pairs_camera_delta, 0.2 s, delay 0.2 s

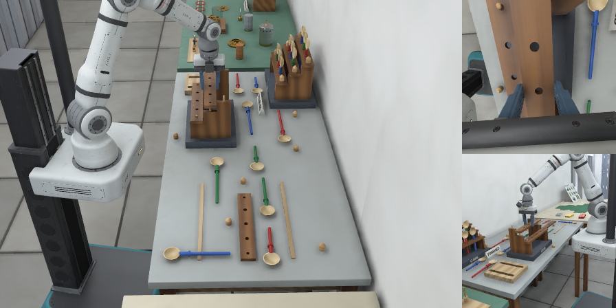R -79 -256 1894, 0 80 60, 100 -3 3, 44. Base. Camera 1969, 0 -80 -60

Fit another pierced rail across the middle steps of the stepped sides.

position x=+0 y=+16 z=+12 grip=-10 | base forward=+0 left=+0 turn_left=+0.0
